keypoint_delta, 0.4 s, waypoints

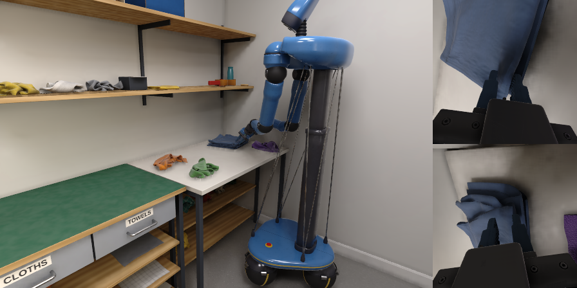R 282 511 2243, -58 72 38, 64 69 -32, 24. L 185 517 2061, -49 74 46, 69 65 -30, 24. Base. Camera 1383, 0 25 97, 100 -1 0

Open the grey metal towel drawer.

R497446472487512470548526499 L483445425554528486491522468 B500500500
